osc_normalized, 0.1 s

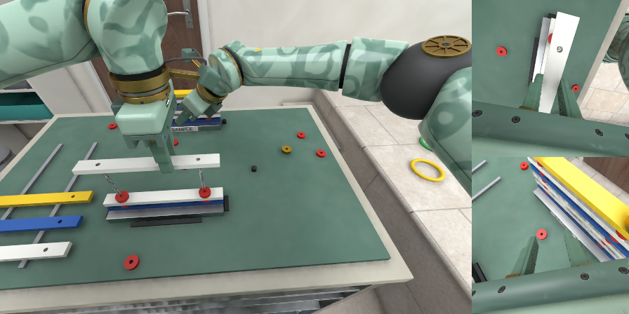R 635 98 109, 34 58 -74, 87 -49 1, 41. L 419 95 170, -5 0 -100, -100 0 5, 24. Base. Head -4 46. Camera 175 -5 425, 69 -5 -73, -7 -100 0

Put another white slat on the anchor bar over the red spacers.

[0.000, 0.000, 0.000, 0.000, 0.000, 0.000, 0.26, 0.005, 0.000, -0.032, 0.000, 0.000, 0.000, 0.73, 0.000, 0.000, 0.000, 0.000, 0.000]
